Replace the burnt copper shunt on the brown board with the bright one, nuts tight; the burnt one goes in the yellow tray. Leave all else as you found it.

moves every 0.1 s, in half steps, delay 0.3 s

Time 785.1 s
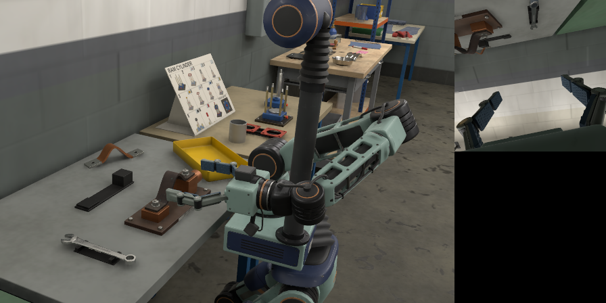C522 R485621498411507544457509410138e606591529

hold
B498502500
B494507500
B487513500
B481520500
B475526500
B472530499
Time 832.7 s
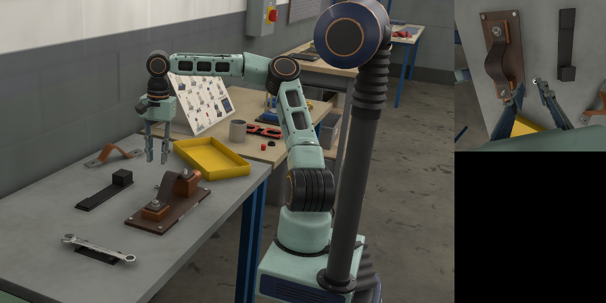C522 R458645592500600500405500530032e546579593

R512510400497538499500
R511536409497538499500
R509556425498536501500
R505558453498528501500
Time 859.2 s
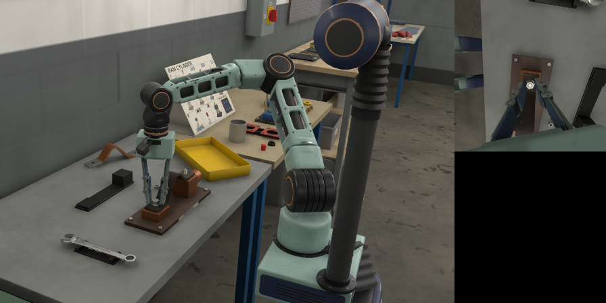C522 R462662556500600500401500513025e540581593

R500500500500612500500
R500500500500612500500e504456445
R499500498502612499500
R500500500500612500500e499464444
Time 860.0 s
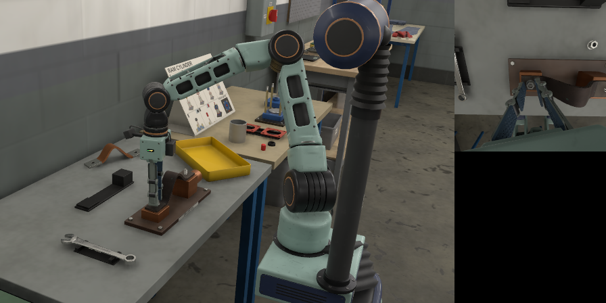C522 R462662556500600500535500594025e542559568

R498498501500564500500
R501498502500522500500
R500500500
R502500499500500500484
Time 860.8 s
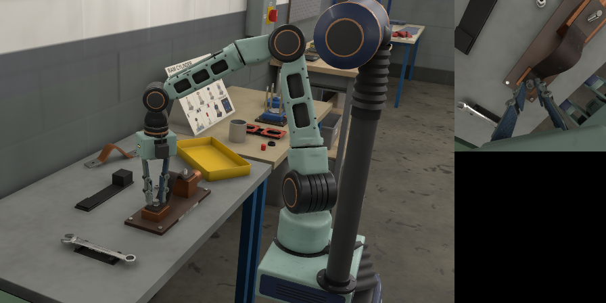C522 R462662556500600500587500548018e541555558

hold
R500500500500492500500e502504510
R500500500500452500500e501510525
R500500500500412500500
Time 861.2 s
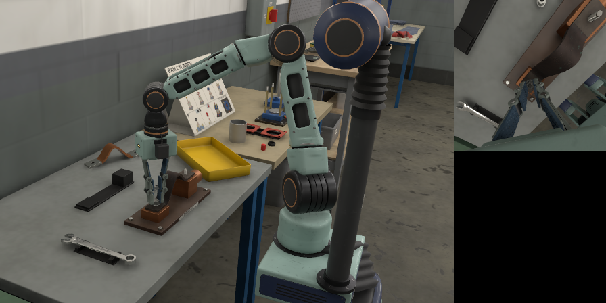C522 R462662556500600500587500549016e541555558

R500500500500392500500e505522550
R500500500498388501500
R500500500498388501500e503534561
R500500500498390501500
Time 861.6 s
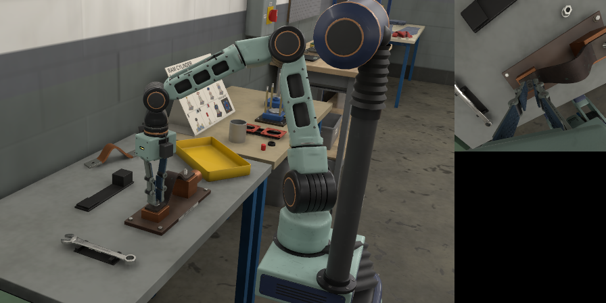C522 R462662556500600501558499581016e542557562

R500500500498388501500
R500500500498388501500e497546562
R500500500498388501500
R500500500498388501500
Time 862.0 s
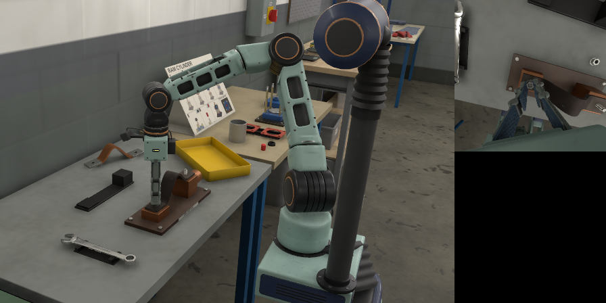C522 R462662556500600500468500595016e542566578

R500500500500390500500e490554551
R500500500500390500500
R500500500497388499500
R500500500498388501500e488554539
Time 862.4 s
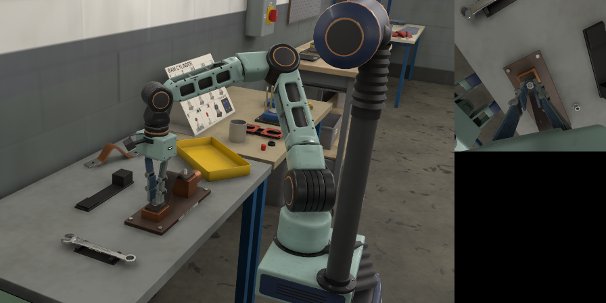C522 R462662556500600500413500549016e542573587

R501500502498386501500
R501500502500388500500e485554532
R501500502500390500500
R501500502500388500500
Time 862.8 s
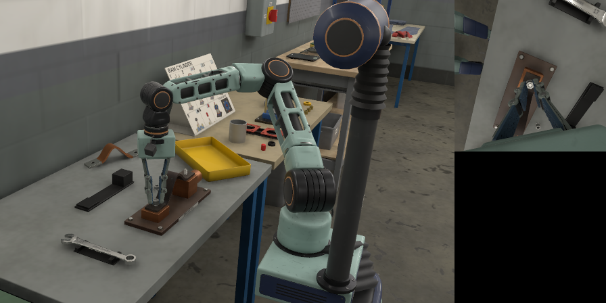C522 R462662556500600500409500458016e539588598

R501500502500388500500e483552522
R501500502498396501500
R501500502498436501500
R501500502500476500514
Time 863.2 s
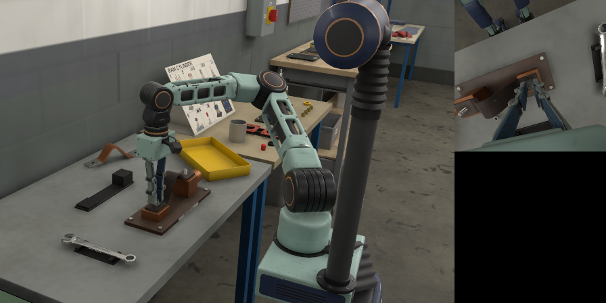C522 R462662556500600501460501408016e536595602

R501500502502496499509
hold
hold
hold
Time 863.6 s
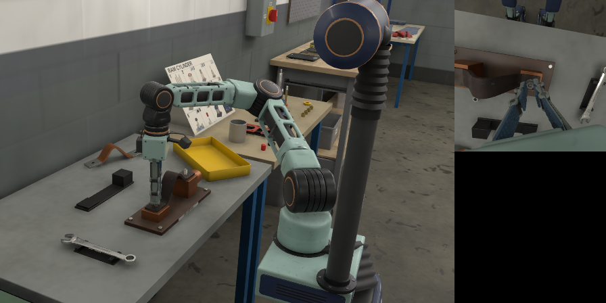C522 R462662557500600500499500400024e534602605

hold
R499500498500546500500
R499500498500594500500e512464487
R500500500500610500500
R501500502500612500500
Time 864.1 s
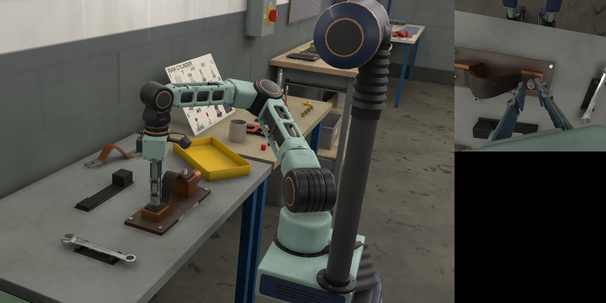C522 R462662556500600501499501400025e534602605

R500500500500610500500e516452476
R500500500500612500500
R500500500500612500500e514452471
R500498500500610500500
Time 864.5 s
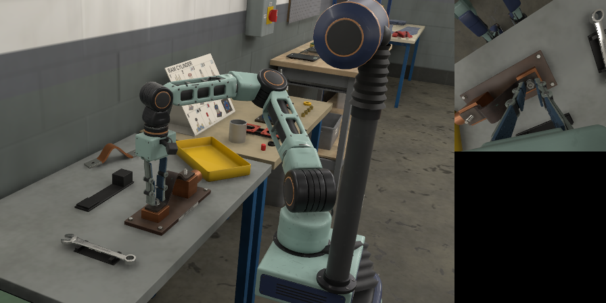C522 R462662556500600501423501436025e538590599

R500498500500610500500
R500498500500612500500e512450459
R500500500500612500500
R500502500500610500500
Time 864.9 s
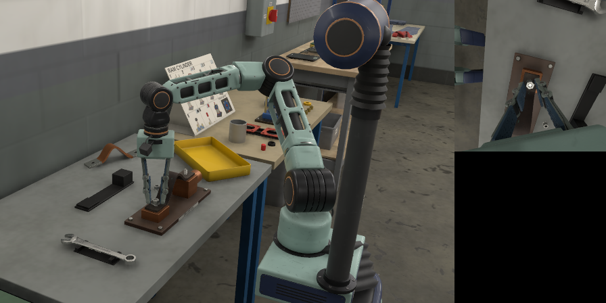C522 R462662556500600500400500504025e540582594

R502500499502610499500e505454448
R500498500502612499500
R500500500500612500500
R500500500500610500500e502464445
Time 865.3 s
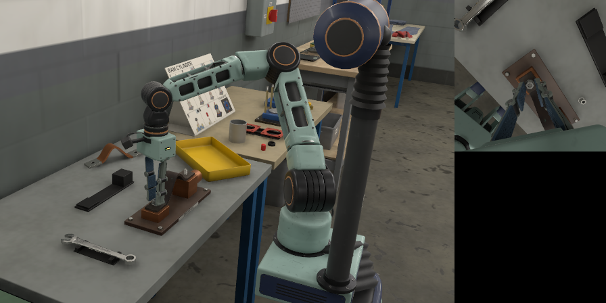C522 R462662556500600500444500583025e542568581

R500500500500610500500
R498498501500612500500e498472445
R499498498502610499500
R500500500502604499500e497480456
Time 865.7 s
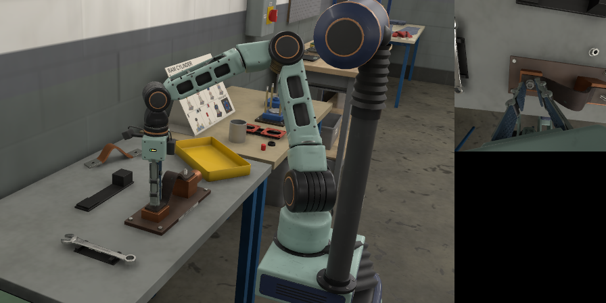C522 R462662556501600500513500599025e542562571

R500500500501566502500
hold
R502500499500502500500
R500500500500500500484
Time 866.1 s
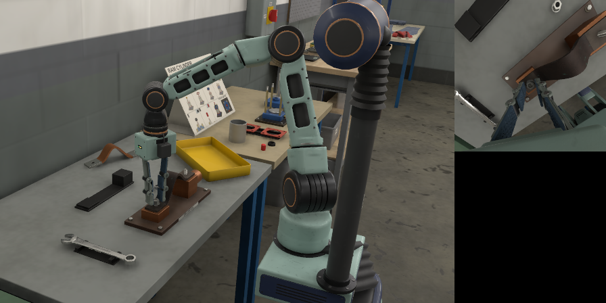C522 R462662556500600500585499552025e541556559

R500500500
hold
hold
hold
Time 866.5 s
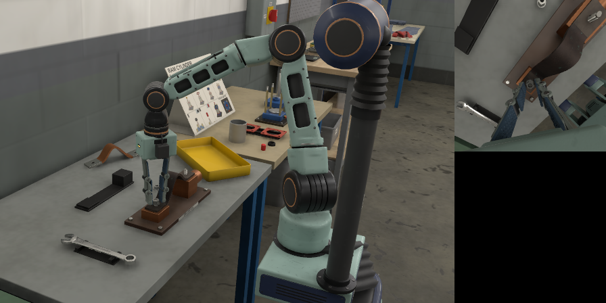C522 R462662556500600500587500549018e542555559

hold
R500500500499492498500
R500500500499454498500
R500500500500412500500e505516539
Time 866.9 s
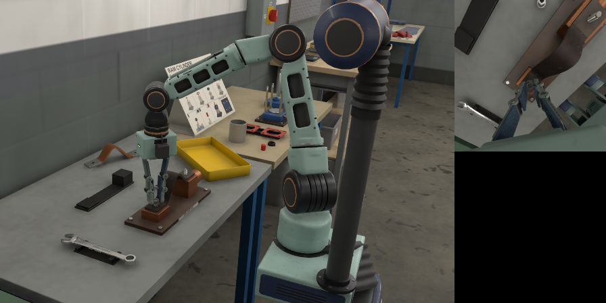C522 R462662556500600500587500549016e542555559

R500500500498390501500
R500500500498388501500e504528559
R500500500498390501500
R500500500498388501500e501538562
